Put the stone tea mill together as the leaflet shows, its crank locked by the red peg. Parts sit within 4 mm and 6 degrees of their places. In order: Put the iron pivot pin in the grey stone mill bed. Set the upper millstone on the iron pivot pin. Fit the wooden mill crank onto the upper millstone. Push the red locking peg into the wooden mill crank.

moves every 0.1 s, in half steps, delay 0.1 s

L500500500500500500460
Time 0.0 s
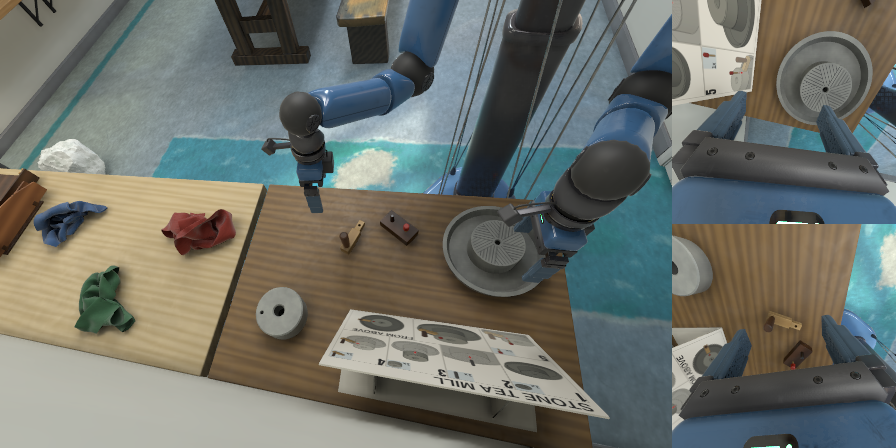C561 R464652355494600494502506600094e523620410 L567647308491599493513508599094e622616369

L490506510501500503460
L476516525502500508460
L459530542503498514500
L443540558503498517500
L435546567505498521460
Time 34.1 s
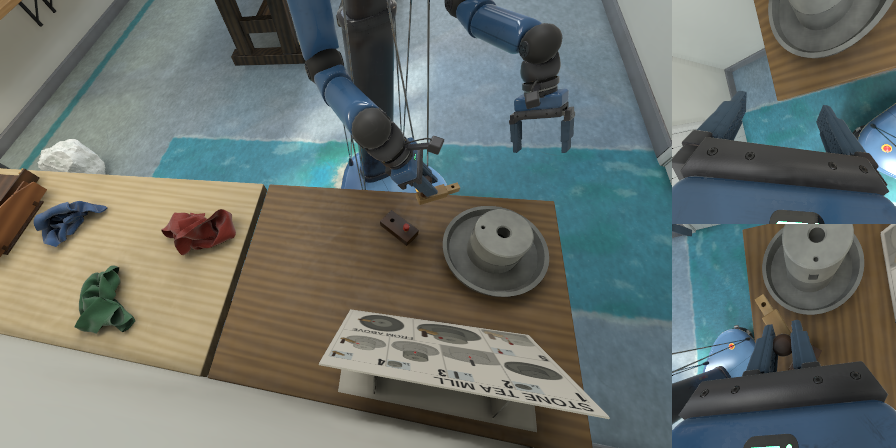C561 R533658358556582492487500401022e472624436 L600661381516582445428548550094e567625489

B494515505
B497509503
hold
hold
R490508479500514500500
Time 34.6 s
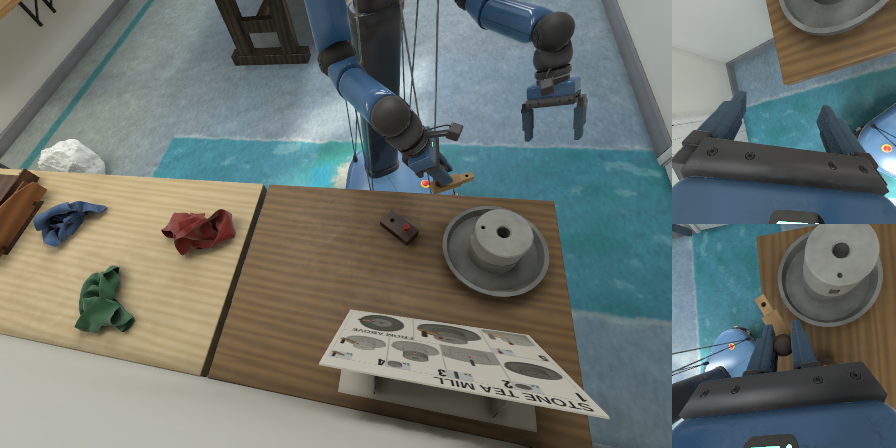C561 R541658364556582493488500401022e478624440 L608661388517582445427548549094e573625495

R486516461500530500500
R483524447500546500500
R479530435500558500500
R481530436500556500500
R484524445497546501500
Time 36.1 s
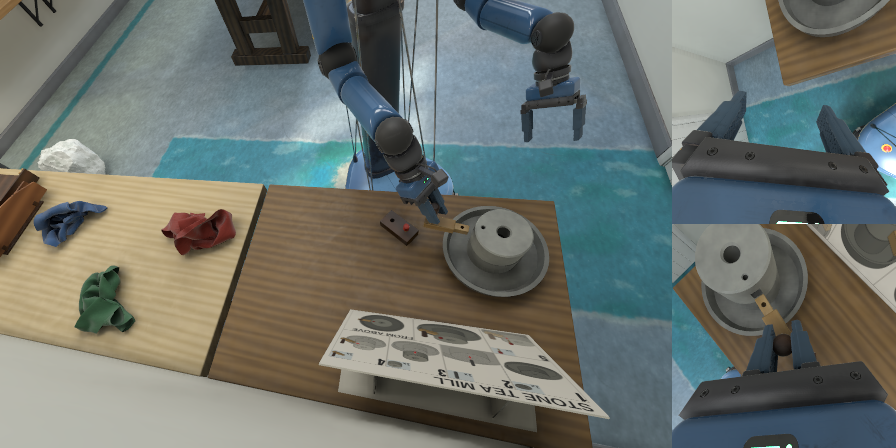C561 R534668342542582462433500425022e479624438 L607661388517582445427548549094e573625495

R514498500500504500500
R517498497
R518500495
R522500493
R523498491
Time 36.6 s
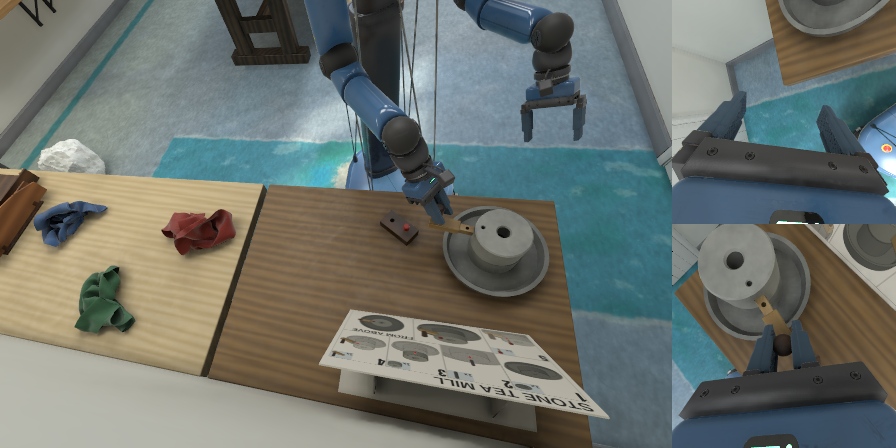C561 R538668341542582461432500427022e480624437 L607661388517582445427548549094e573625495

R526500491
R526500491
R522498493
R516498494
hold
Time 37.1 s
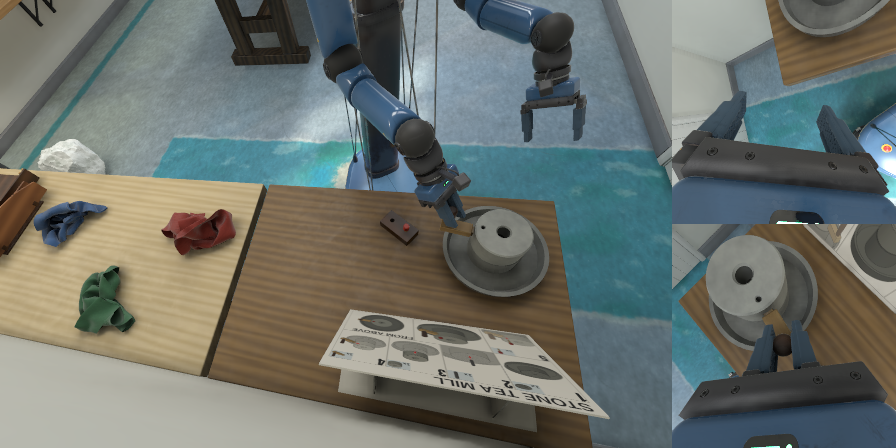C561 R544668339542582461432500427022e483623432 L607661388517582445427548549094e573625495

R504500498
hold
hold
R501500498
hold
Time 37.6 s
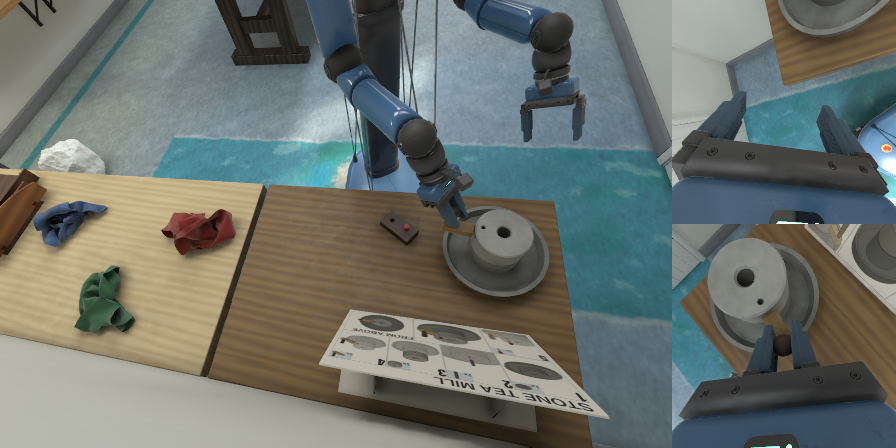C561 R545668339542582461432500427022e483623432 L607661388517582445427548549094e573625495

hold
R503500499
R503500499500500500520
hold
hold
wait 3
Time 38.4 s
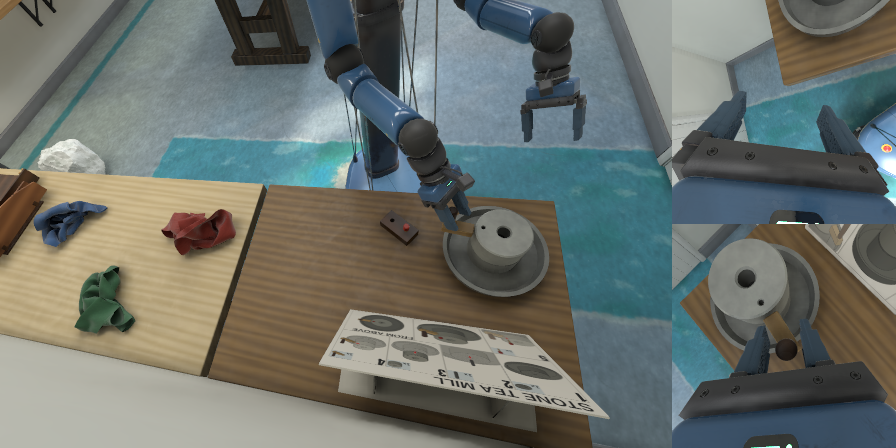C561 R546668338542582461432500427042e484623432 L607661388517582445427548549094e573625495

hold
hold
hold
hold
hold
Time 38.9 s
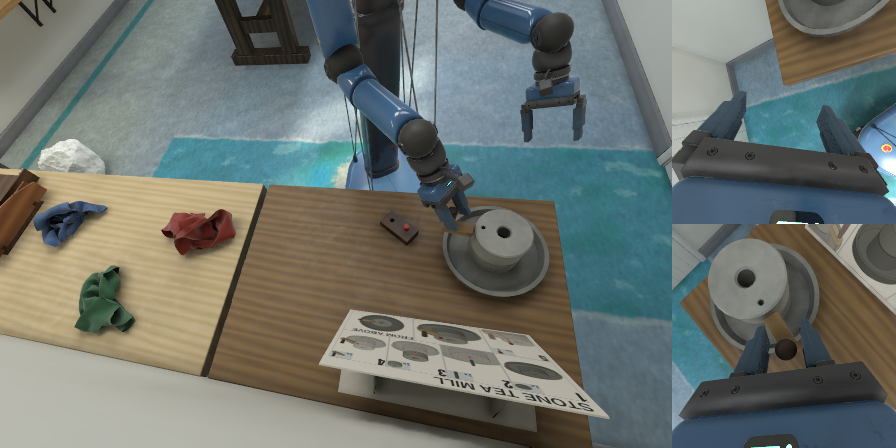C561 R545668338542582461432500427042e484623432 L607661388517582445427548549094e573625495

hold
hold
R497500501
hold
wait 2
R497490505 L478504492499500504460
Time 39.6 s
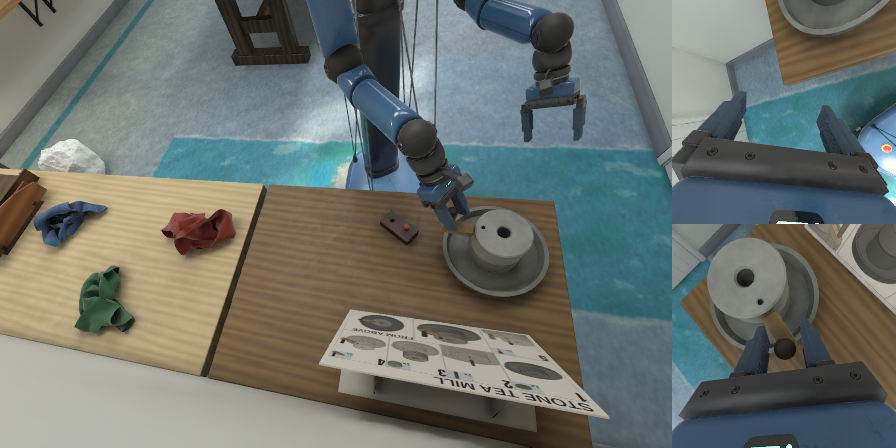C561 R545668338542582461432500427042e483623432 L607661388517582445427548549094e573625495

R493480510 L453510484498502511460
R487468515 L428516475499502516460
R478460521 L409518469499502519500
R468456519501500503500 L398520464498502520460
R458454515498502506500 L395522462497502522472
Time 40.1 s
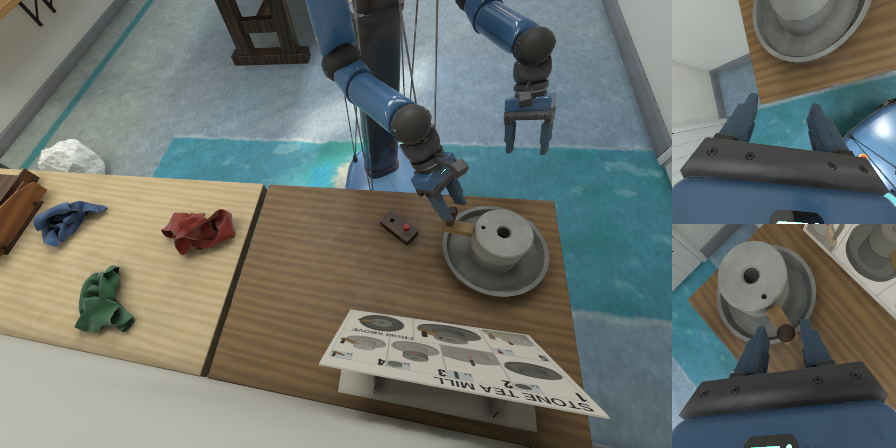C561 R541660342541582461432500427042e482624435 L589665381506583444422539549059e574625493

R448454513494504508500 L395522462499504523500
R438452509492504512500 L394522464499504523500
R428454506493504514500 L394520464499502523500
R424454504491504516500 L394520464499502523500
R423454503491506516500 L395520462497504522500
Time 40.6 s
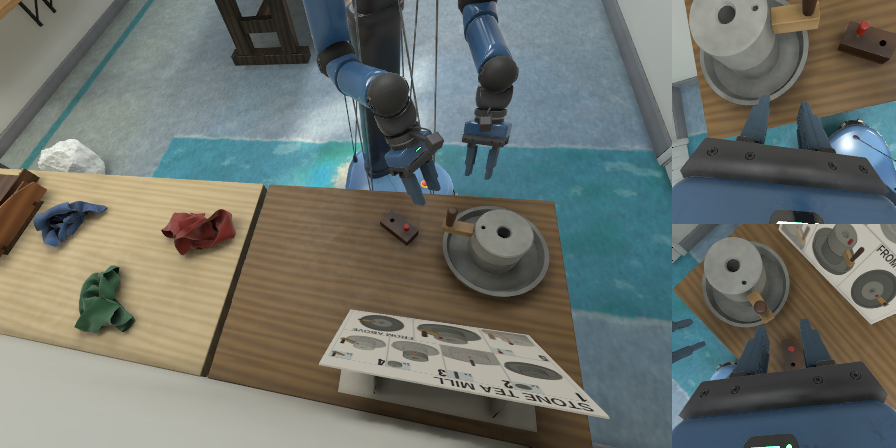C561 R524647345531584455430488429042e478624441 L560672370488581443417523550038e574625485

R423452503491506516500 L395520462497504522500
R427456503491506516500 L398520464499504523500
R436462502493506514500 L405518466499502523500
R446468501494504513500 L418514471499502519500
R457474502494502508500 L437512476498502513500
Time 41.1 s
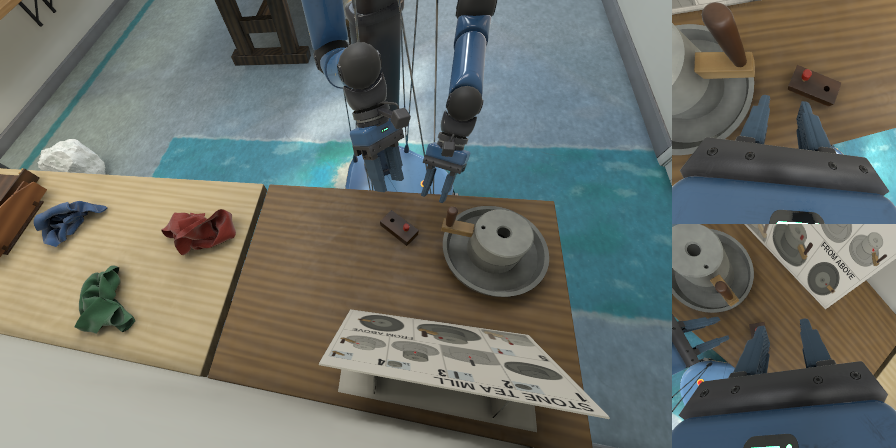C561 R504635346517583447429473435042e476625444 L532677360470576442415506552038e570623472

R470480501495502507500 L452508482498502511500
R482486502 L465506488499502509500
R492494502 L480502494
hold
R500500500
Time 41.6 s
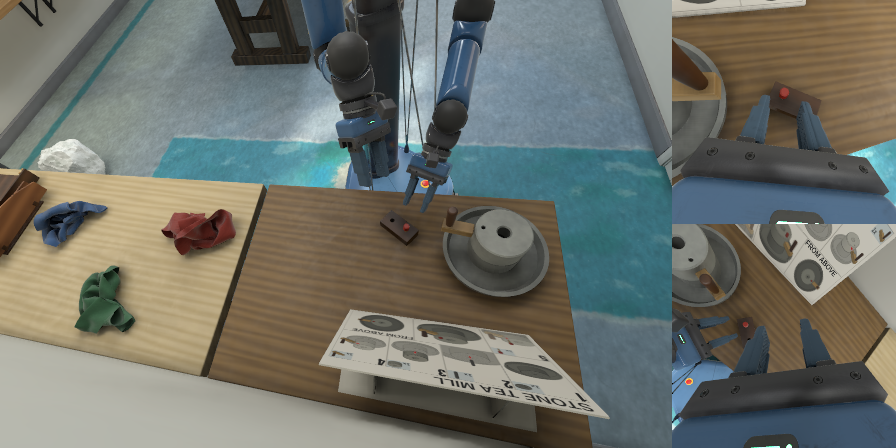C561 R498631346513582445430468436042e475625445 L522679357464573442415500553038e567621466

hold
L498502499
L492516487
L484530474502500501500
L478540465
L476542464
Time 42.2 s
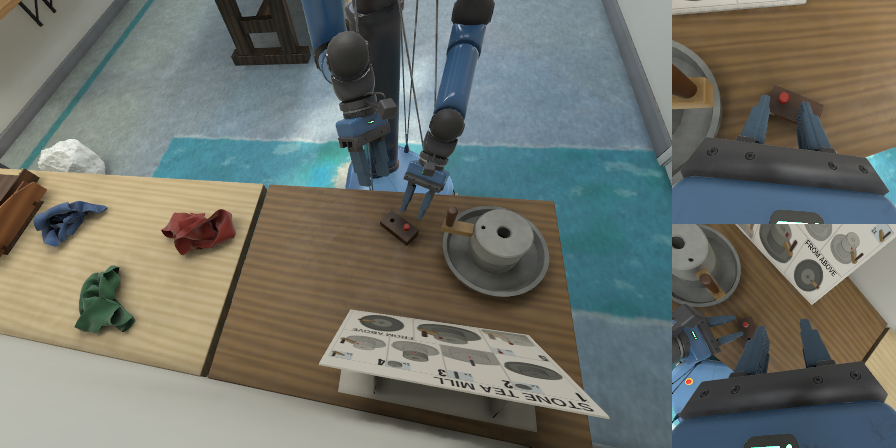C561 R498631346513582445430468436042e475625445 L519684353463573442415500553038e565620461

L482534473
L488520482
L496508492
hold
hold
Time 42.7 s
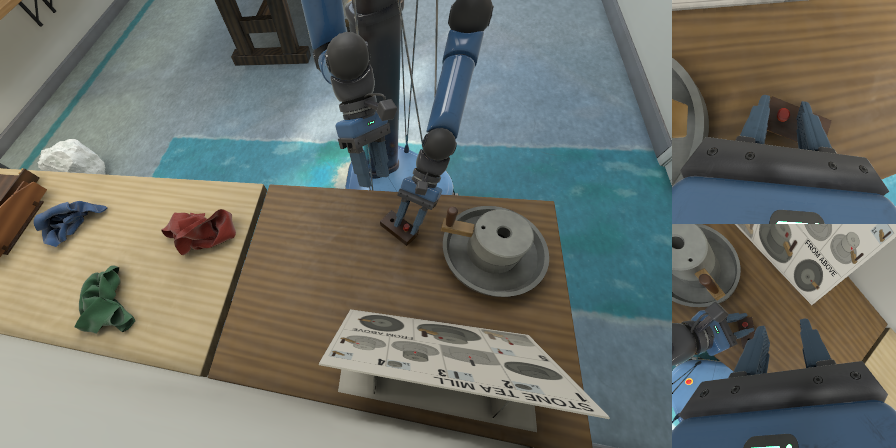C561 R498631346513582445430468436042e475625445 L516691347463573442415500553038e561615450

hold
L500500500500500500462
hold
hold
hold
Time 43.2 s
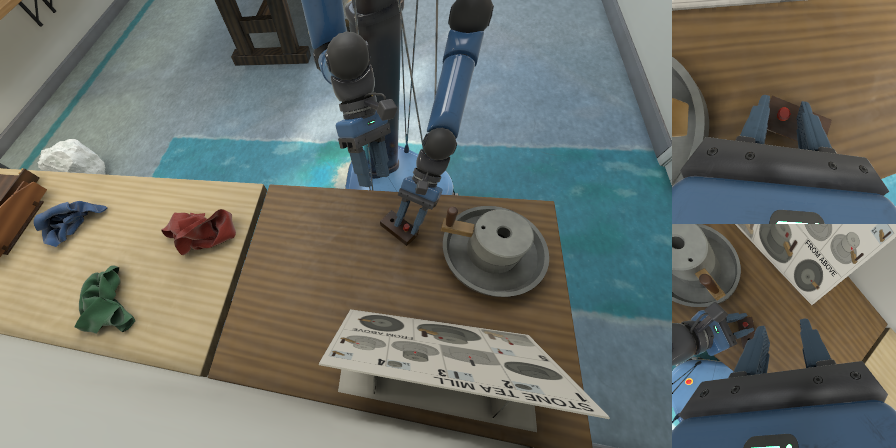C561 R498631346513582445430468436042e475625445 L516691347463573442415500553033e561615450

hold
hold
hold
hold
L500490500
L500480500
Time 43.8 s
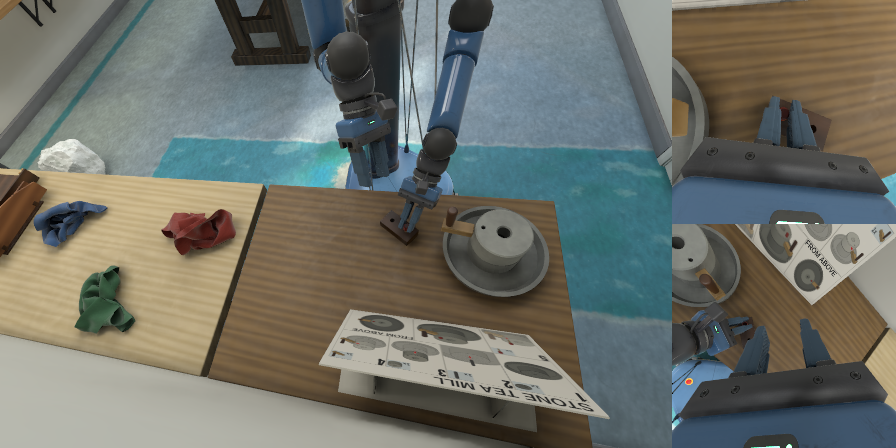C561 R498631346513582445430468436042e475625445 L516690347463573442415500553014e561615450

L499470502
L501460503
L507450505
L515440510
L526432518
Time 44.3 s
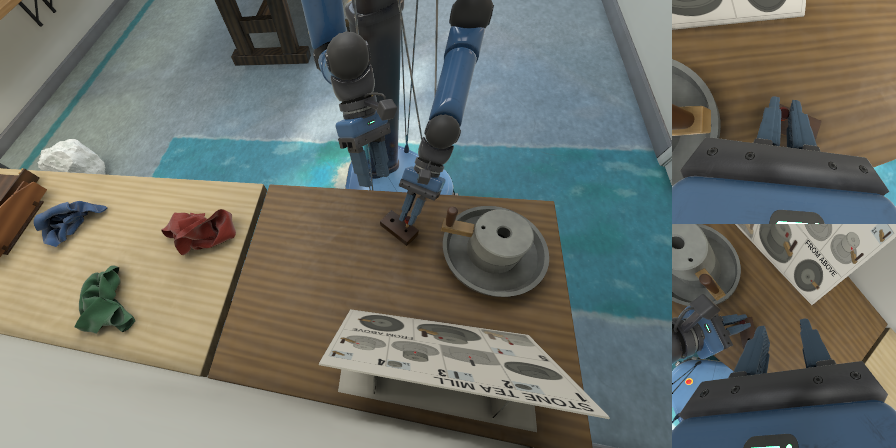C561 R498631346513582445430468436042e475625445 L517679348463573442415500553014e563617455

L538424526
L548424528
L555426526
L566432514
L574444495
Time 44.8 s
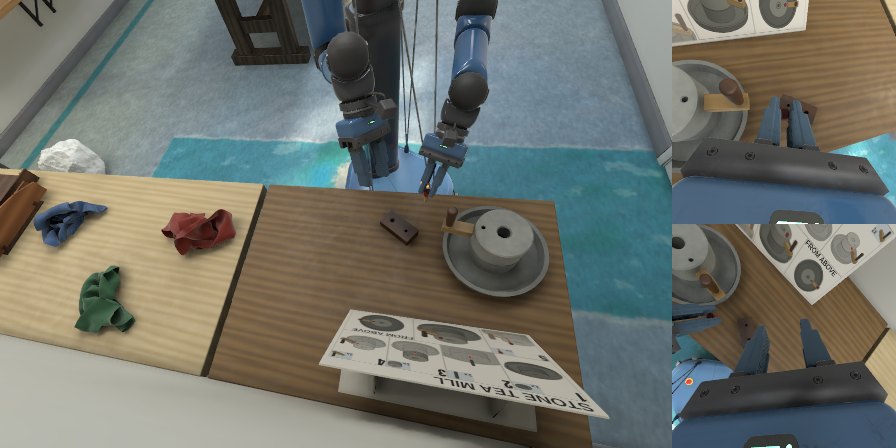C561 R498631346513582445430468436042e475625445 L530659355463573442415500553014e569622466

L579466469
L578484450
L572502438
L561514435
L547518442
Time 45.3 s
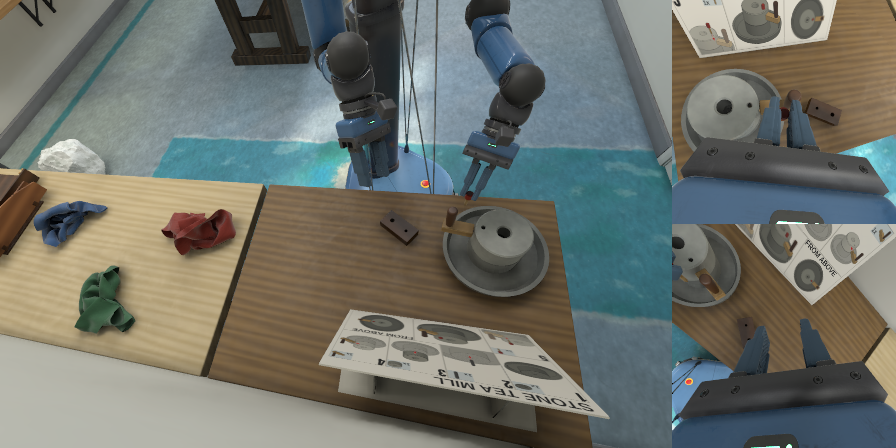C561 R498631346513582445430468436042e475625445 L550653344463573443416499554014e573620458

L536518454
L524512468
L515506481
L508504491
L501500498
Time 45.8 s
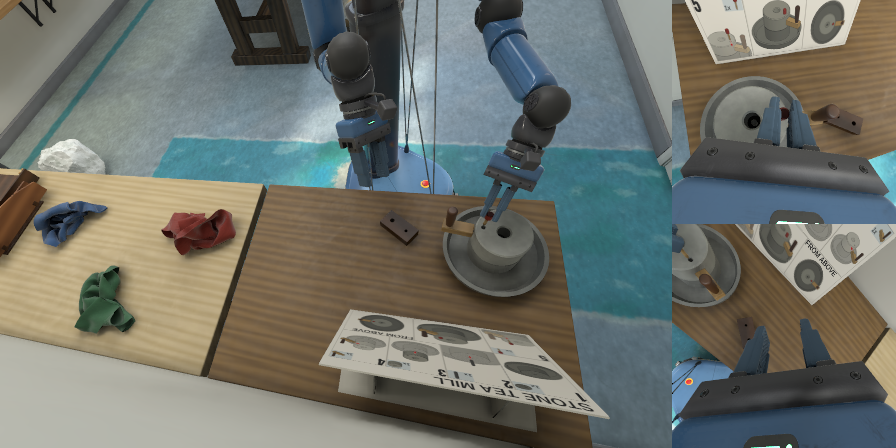C561 R498631346513582445430468436042e475625445 L558657334463573442415499553014e576615448

hold
hold
hold
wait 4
L498506499
L498512499
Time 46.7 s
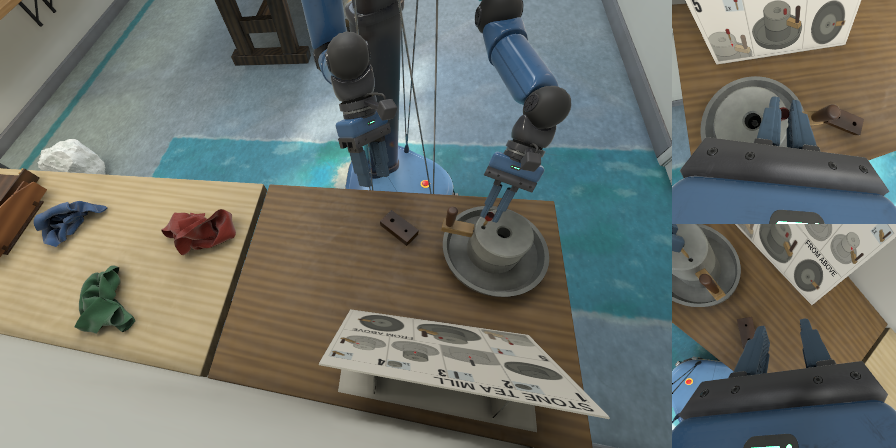C561 R498631346513582445430468436042e475625445 L558657334463573442415500553014e576615447

L500514500
L500516500
L499518502
L499520502
L499524502
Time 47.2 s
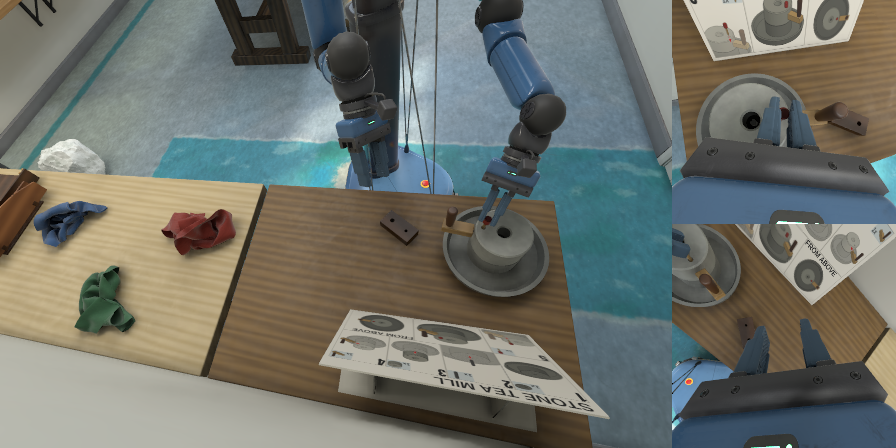C561 R498631346513582445430468436042e475625445 L558662334463573442415500553014e576615447

L500526500
L500524500
L500518500
L500510500
hold
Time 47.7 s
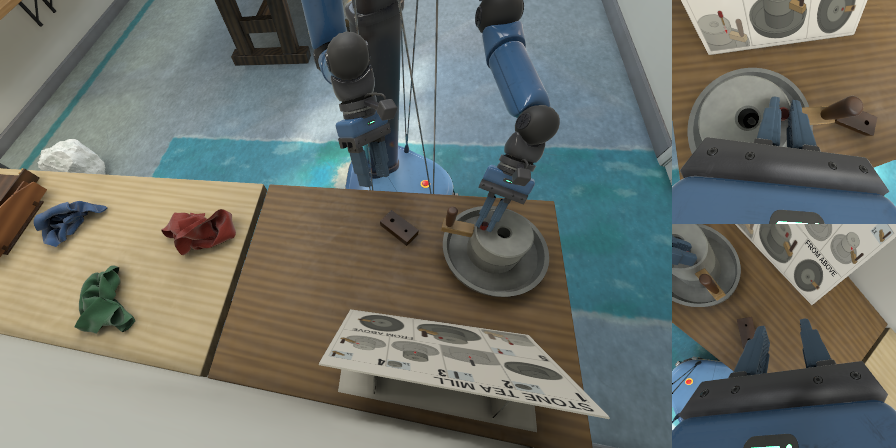C561 R498631346513582445430468436042e475625445 L558668333463573442415500553014e576614447

hold
L499500502500500500514
hold
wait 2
L500500500
hold
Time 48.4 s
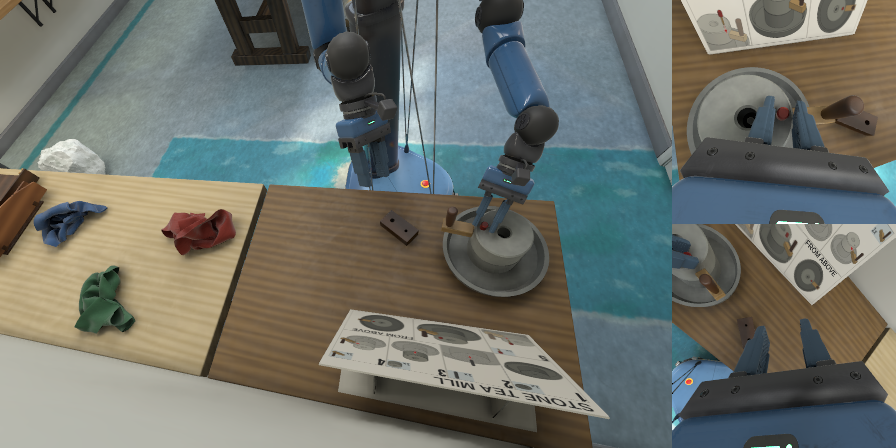C561 R498631346513582445430468436042e475625445 L558668334463573442415500553028e576614447

hold
hold
L504492505500500500540
L506484512500500500540
L511476520500500500540
L519468525500500500540
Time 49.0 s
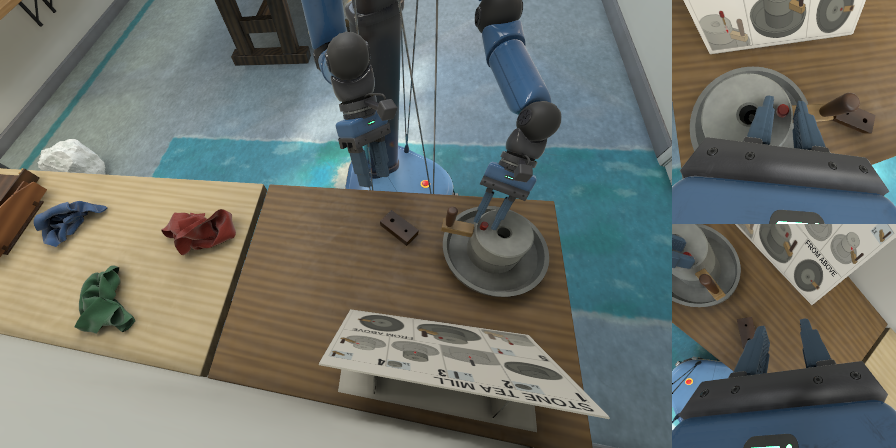C561 R498631346513582445430468436042e475625445 L559666335463573442415500553028e576615448

L531468533500500500540
L543470539500500500540
L559478548500500500537
L571488551
L577494550
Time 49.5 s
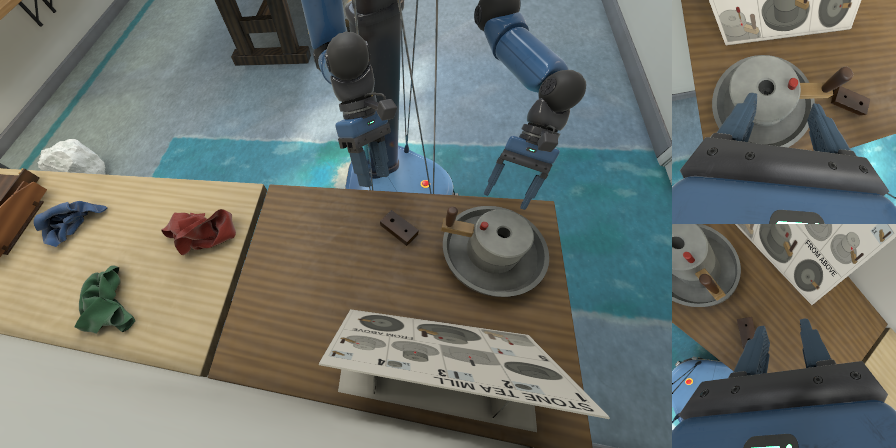C561 R498631346513582445430468436042e475625445 L571659346464573442415500553069e579619458

L579498547
L567500541
L552502533
L537500523
L524500514
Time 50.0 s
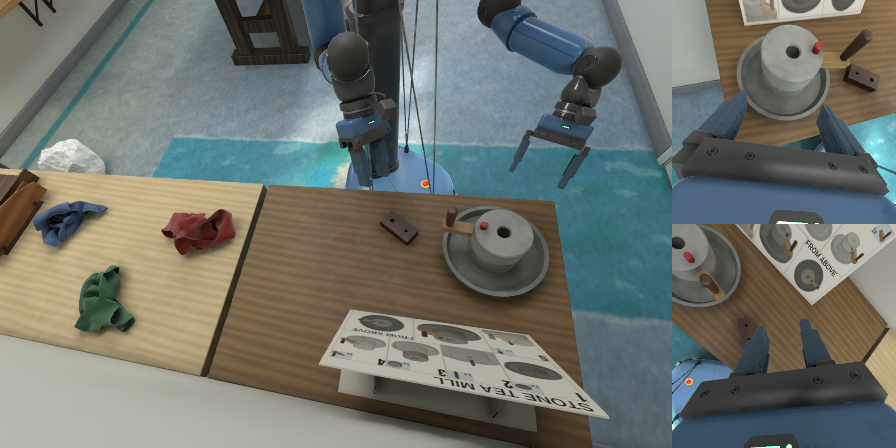C561 R498631346513582445430468436042e475625445 L589658358463573442415500553094e583622466

L510500507
L503500502
hold
hold
hold
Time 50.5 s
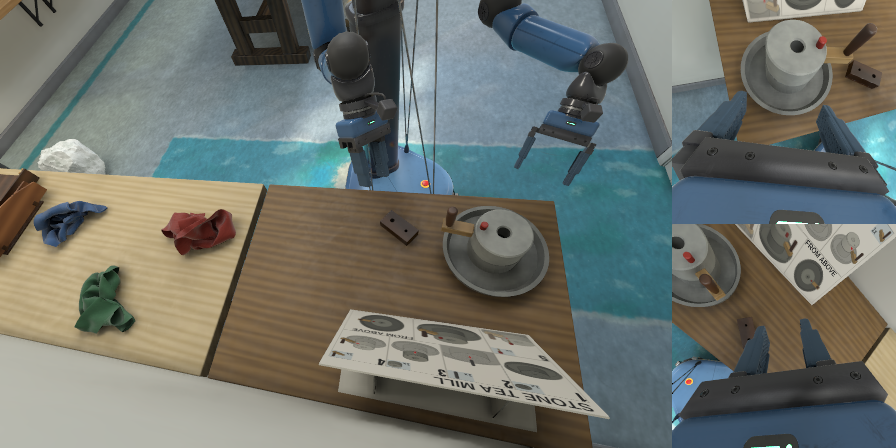C561 R498631346513582445430468436042e475625445 L591658359463573442415500553094e583622467

hold
hold
hold
hold
